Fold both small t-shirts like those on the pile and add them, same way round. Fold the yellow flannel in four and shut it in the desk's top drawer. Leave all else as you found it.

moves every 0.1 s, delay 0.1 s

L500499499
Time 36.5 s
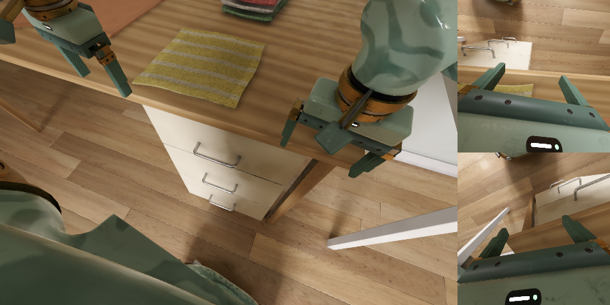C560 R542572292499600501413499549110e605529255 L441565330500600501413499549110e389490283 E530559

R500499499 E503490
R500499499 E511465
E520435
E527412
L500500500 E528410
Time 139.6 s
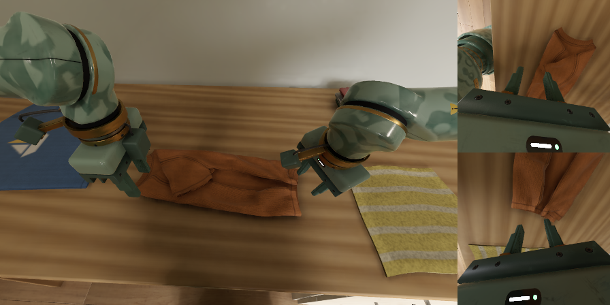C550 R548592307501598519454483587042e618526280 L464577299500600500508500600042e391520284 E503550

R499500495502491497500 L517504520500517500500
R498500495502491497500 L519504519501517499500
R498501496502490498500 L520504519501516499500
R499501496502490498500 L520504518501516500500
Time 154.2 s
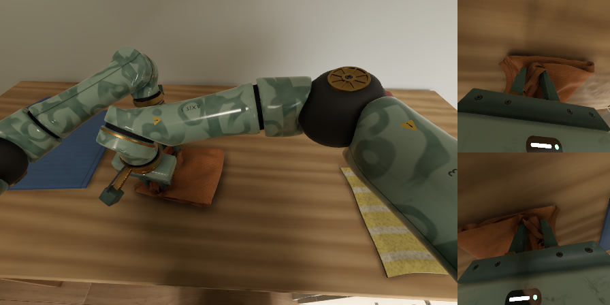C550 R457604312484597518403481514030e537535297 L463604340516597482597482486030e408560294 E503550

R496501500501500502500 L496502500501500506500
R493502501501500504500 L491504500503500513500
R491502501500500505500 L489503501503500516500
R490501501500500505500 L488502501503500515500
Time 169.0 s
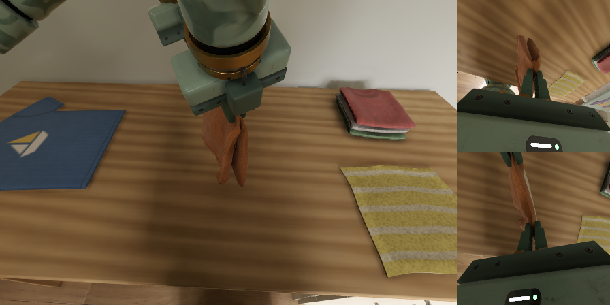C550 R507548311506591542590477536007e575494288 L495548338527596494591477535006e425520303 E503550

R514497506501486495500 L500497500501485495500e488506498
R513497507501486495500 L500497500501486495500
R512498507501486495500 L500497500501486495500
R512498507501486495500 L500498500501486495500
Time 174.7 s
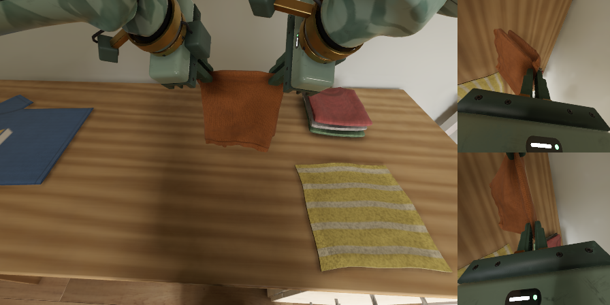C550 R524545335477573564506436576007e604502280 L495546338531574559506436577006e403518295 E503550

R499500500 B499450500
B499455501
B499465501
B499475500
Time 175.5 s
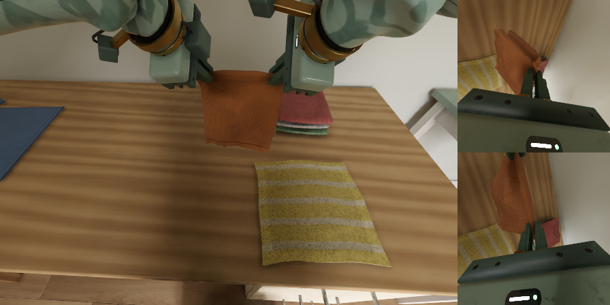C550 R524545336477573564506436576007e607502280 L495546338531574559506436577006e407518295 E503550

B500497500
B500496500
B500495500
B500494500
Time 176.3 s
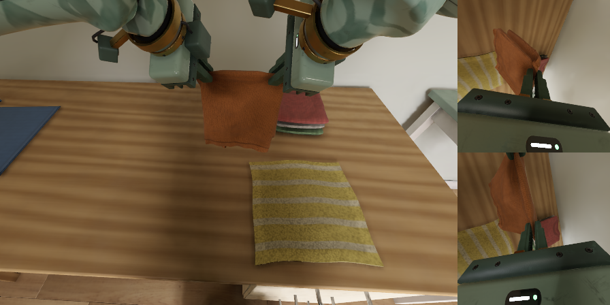C550 R524545336477573564506436576007e606502280 L495546338531574559506436577006e406518295 E503550

B500491500
L500499499 B499490500
B499489500
B500489500
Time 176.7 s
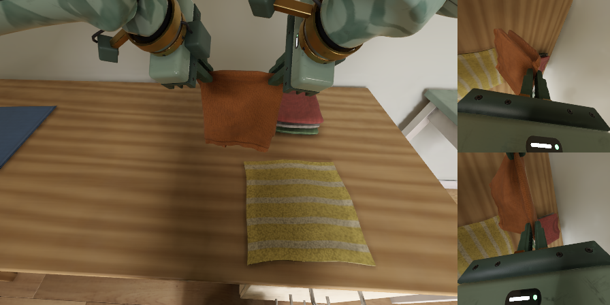C550 R524546336477574564506436576007e606502280 L495546338531574559506436577006e406518295 E503550

B500489500
B500489500
B500489500
B500490500
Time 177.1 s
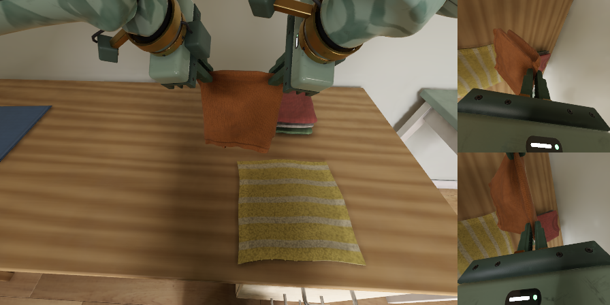C550 R524545336477574564506436576007e606502280 L495546338531574559506436577006e406518295 E503550

B499490500
B499490501
B500490501
B500491500
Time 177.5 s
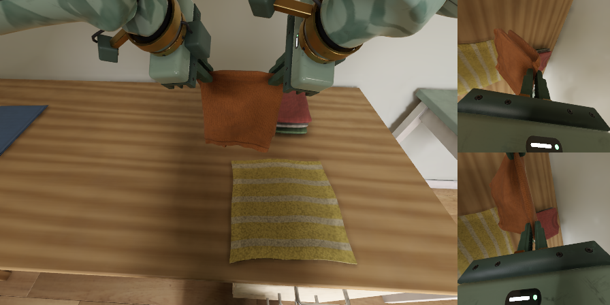C550 R524545336477573564506436576007e606502280 L495545338531574559506436577006e406518295 E503550

B500492499
B500492500
B500493500
B500494500
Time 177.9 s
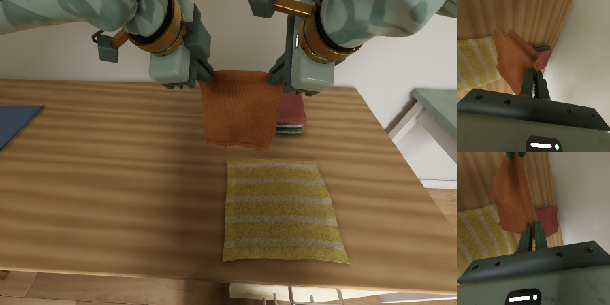C550 R524545336477573564506436576007e606502280 L495546338531574559506436577006e406518295 E503550

B500495500
B499496500
B499497500
hold
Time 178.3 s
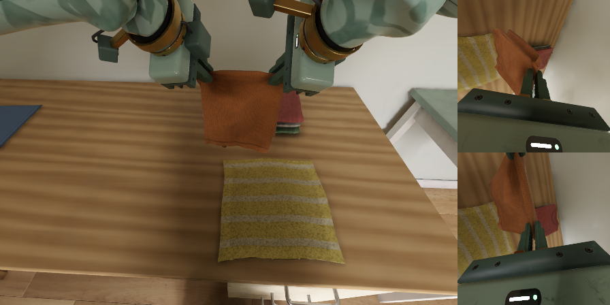C550 R524546336477574564506436576007e607502280 L495546338531574559506436577006e406518295 E503550

hold
B500499500
hold
hold
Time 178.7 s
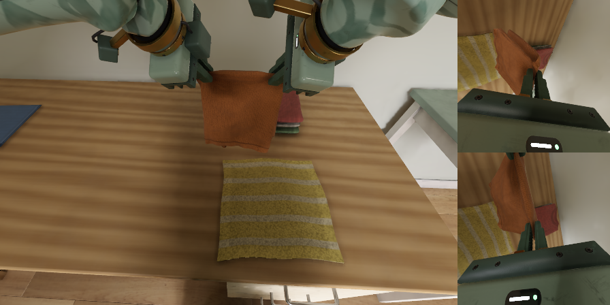C550 R524545336477574564506436576007e607502280 L495546338531574559506436577006e407518295 E503550

B500499500
hold
B500498500
B500497500
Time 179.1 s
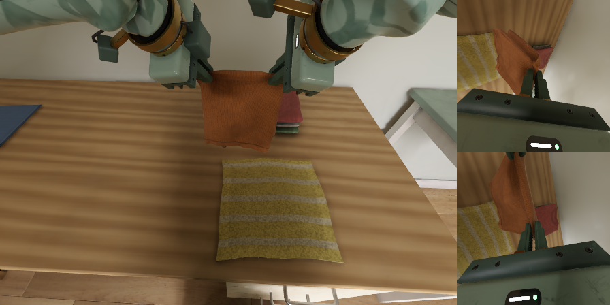C550 R524545336477573564506436576007e607502280 L495546338531574559506436577006e407518295 E503550

hold
B500497500
B500497500
B500496500
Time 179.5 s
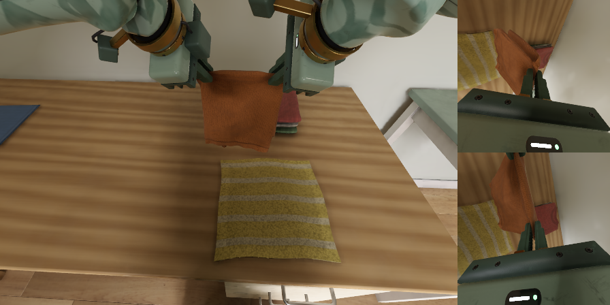C550 R524545336477574564506436576007e607502280 L495546338531574559506436577006e407518295 E503550

B500496500
B500496500
B500496500
B500496500
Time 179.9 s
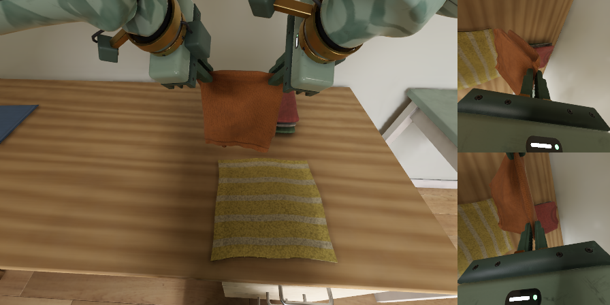C550 R524545336477573564506436576007e607502280 L495546338531574559506436577006e406518295 E503550

B500495500
B500495500
B500495500
B500503500
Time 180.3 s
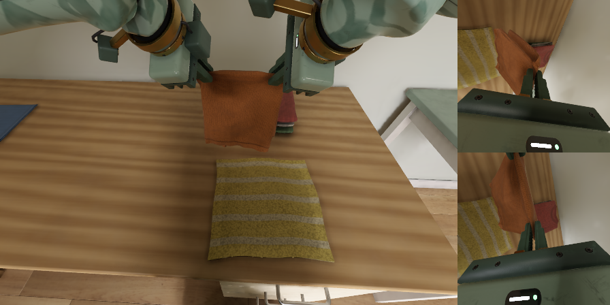C550 R524545336477573564506436576007e607502280 L495545338531574559506436577006e406518295 E503550

B501510499
L499500500 B501512499
hold
hold
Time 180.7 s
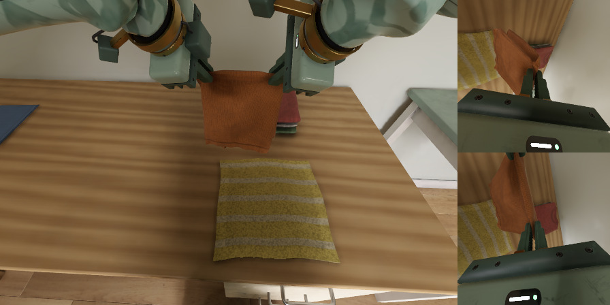C550 R524545335477574564506436576007e608502280 L495546338531574559506436577006e408518295 E503550

hold
hold
hold
hold
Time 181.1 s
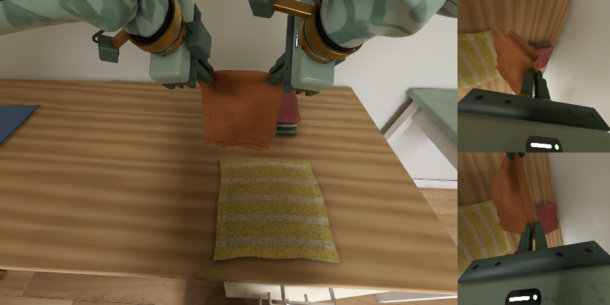C550 R524545336477573564506436576007e607502280 L495546338531574559506436577006e407518295 E503550

hold
hold
hold
hold
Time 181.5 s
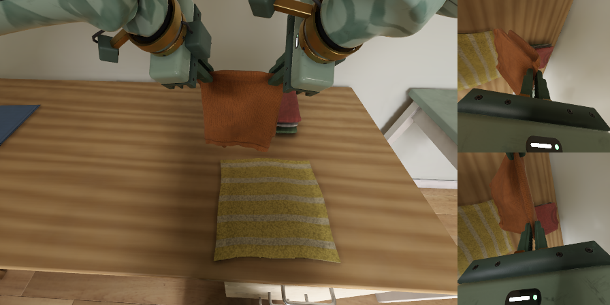C550 R524545336477573564506436576007e607502280 L495546338531574559506436577006e407518295 E503550

hold
hold
hold
hold
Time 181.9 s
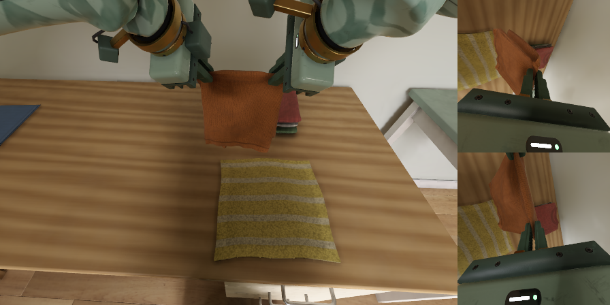C550 R524545336477573564506436576007e607502280 L495546338531574559506436577006e407518295 E503550

hold
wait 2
E498510
E494533
E490559
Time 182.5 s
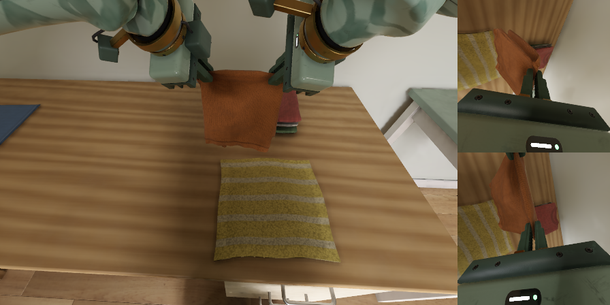C550 R524545336477573564506436576007e607502280 L495545338531574559506436577006e407518295 E503550

E488572
E490563
hold
hold
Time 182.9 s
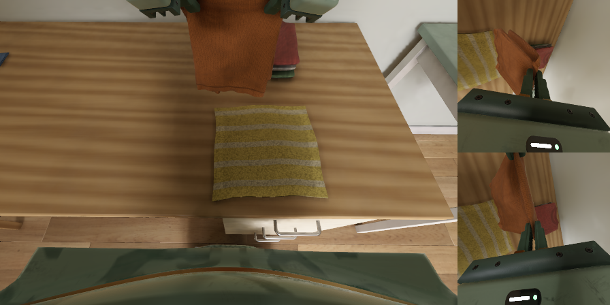C563 R520541340475573563503436576007e605498288 L491541341528574561503436577006e404514295 E501563

hold
hold
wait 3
E497493
E486471
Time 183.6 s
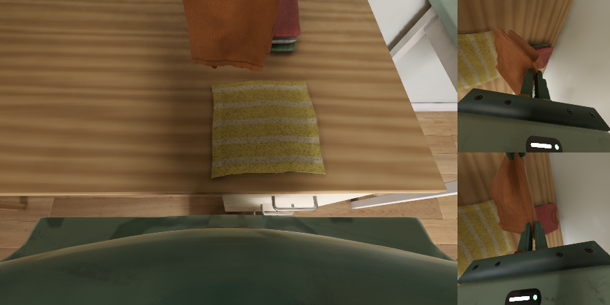C569 R519540342474573563502436576007e604497291 L489540343528574561502436577006e403513295 E500569

E470439
E456411
E451399
E455408
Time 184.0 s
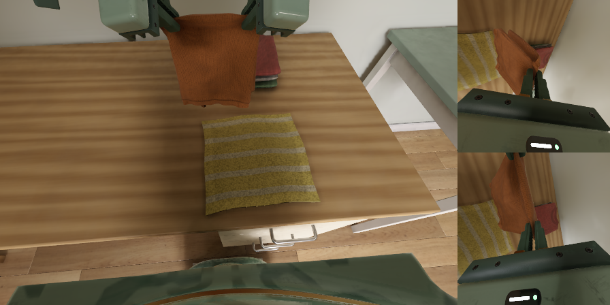C557 R508543339468573560494436576007e598500297 L479543337521574563494436577006e398516281 E494557

E469437
hold
hold
hold
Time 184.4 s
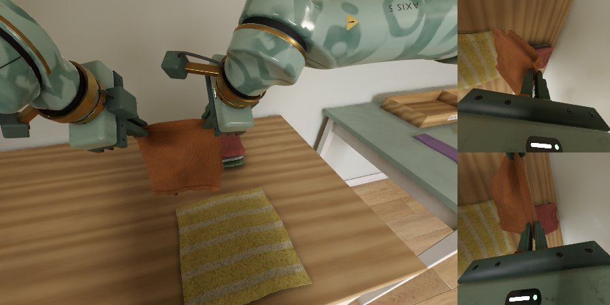C539 R491549334459573554482436574007e587506306 L463550327511574566483436575006e392522260 E485539

hold
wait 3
R500498499 L500498499
Re500502500 Le500501501
hold
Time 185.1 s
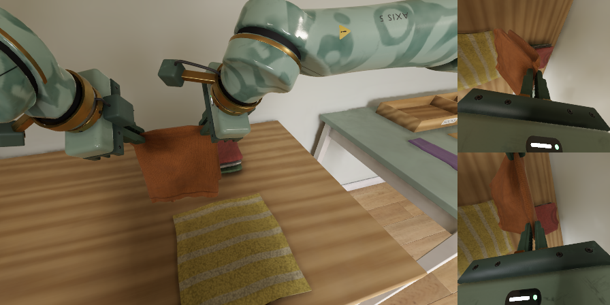C538 R490549334459573554482435574007e586507307 L462549327511574566482436575006e391522259 E485538

Re501506501 Le500504503
Re501508501 Le500505503
R501499499e500511502 L500499499e500507504
Re500510502 Le500506504
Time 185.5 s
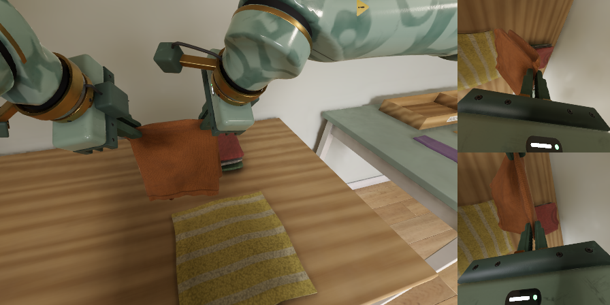C538 R491544331458574554482436574007e587503304 L463544324511574566482436575006e392518257 E485538

Re500510502 Le500506504
Re499510502 Le500507504
Re499510501 Le500507504
R500499500e499511502 L500499500e501508504
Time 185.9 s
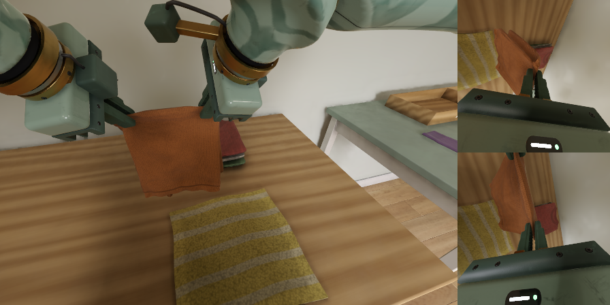C538 R493536327458574554482436574007e588500301 L464536320511574566482436575006e393514255 E485538

Re498512502 Le501508504
R500499499e498512502 L500499499e501508504
R500500499e498510502 L500500499e501507504
R500500500e499507501 L500500500e501505503
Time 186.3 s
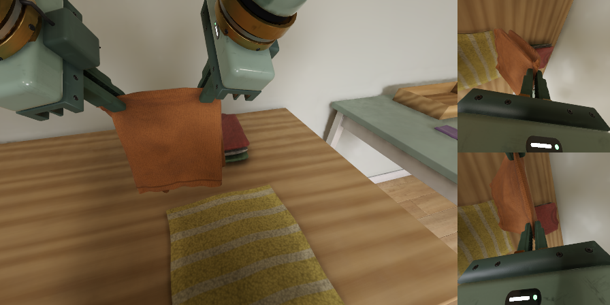C538 R494526322459574554482436574007e589495297 L465526314511574566482436575006e395507252 E485538

Re499505501 Le500502502
hold
hold
hold
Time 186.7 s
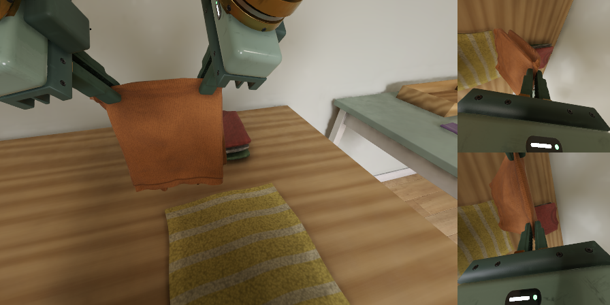C538 R494523320458573554482436574007e589495296 L466523313511574566482436575006e396506251 E485538

hold
hold
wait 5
R506498512503500500500 L505497513503500500500
R511496525505500501500 L510495526506501500500
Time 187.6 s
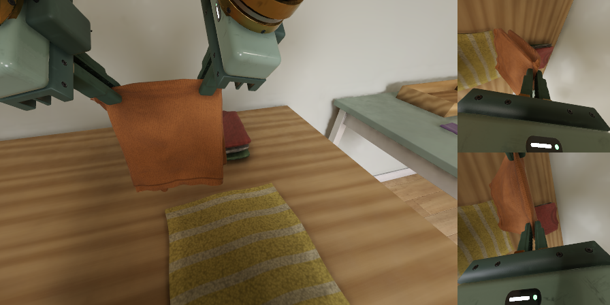C538 R494523320459574554482436574007e589495296 L466524313511574566482436575006e396506251 E485538

R513497532506500501500 L512496532507501501500
R512496531507500501500 L511496531507501501500
R510495529507501501500 L510495530507501500500
R510495530507501501500 L509495530508502500500
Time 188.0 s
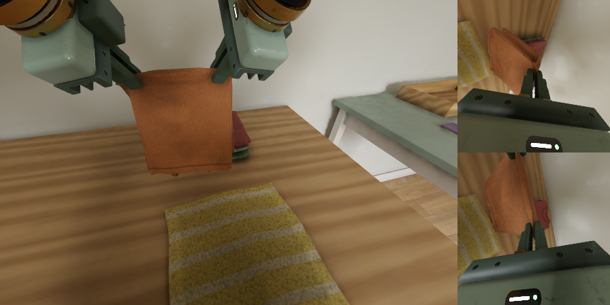C538 R499522332458568560483429569007e594499297 L470522325511569572484430570006e401509258 E485538

R510497530507500501500 L508496531508502500500
R509497529507500501500 L508496530508501500500
R508497529506500502500 L508496530508501500500
R507497529507500502500 L506496530508501500500
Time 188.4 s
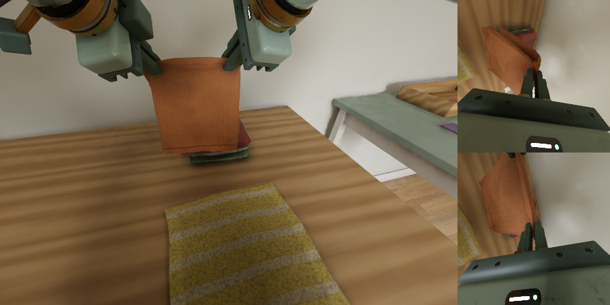C538 R503521345457562566485423562007e597503298 L474521338513561578486424563006e406513264 E485538

R506498528507501501500 L505497529508501500500
R505498528507501501500 L505497529508501500500
R504498528506500501500 L503498529507501500500
R503499528506500501500 L503498528507501501500
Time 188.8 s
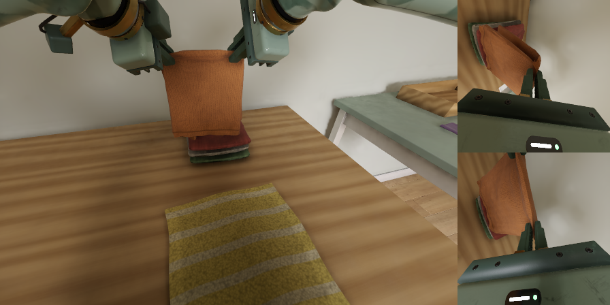C538 R505520358456554572487417555007e598507300 L476520351514553583487417555006e411518269 E485538

R502499529506501501500 L502498529506501501500
R502499529505501501497 L501498530506501500500
R502500529505500501500 L501499530506501500500
R501500529505500501500e494505505 L500499530506501501500
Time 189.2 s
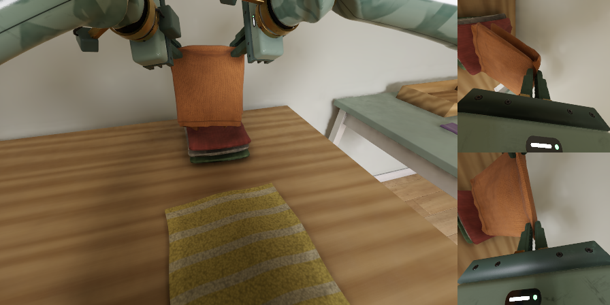C538 R506520371456549576488413549006e596510302 L477520364515547587488414549006e416522273 E485538

R501500529505501501500 L500500529506501501500
R500500528506501501500 L499500528506501500500
R499500526506500501500 L498499527506500500500
R498500525505500501500 L498499526505500501500
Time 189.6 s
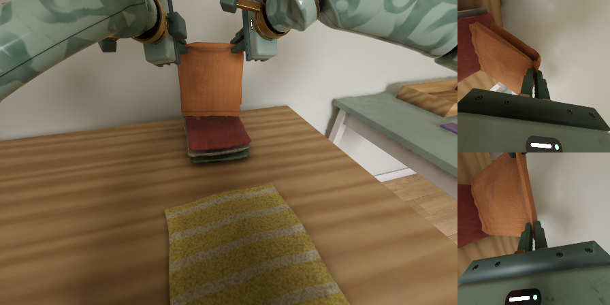C538 R506521384456543579489410543006e593513305 L477521377516541590490410543006e423525277 E485538

R498500523505501501500 L498499523505500501500
R498500521504501501500 L497500521505500500500
R497500520504500501500 L496500520505500501500
R497500519504500501500 L496500519504500501500
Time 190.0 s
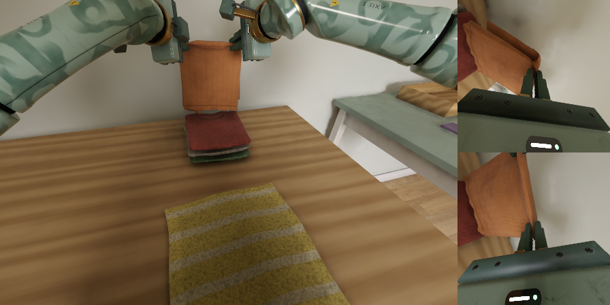C538 R505521394456537582491408537006e588516308 L476521387516536592491408537006e430526279 E485538

R497500517504500501500 L496500518504500501500
R497501516503500501500 L496500517504500500500
R497501515503500501500 L496500516503500500500
R498502514503500501500 L496501515503500501500
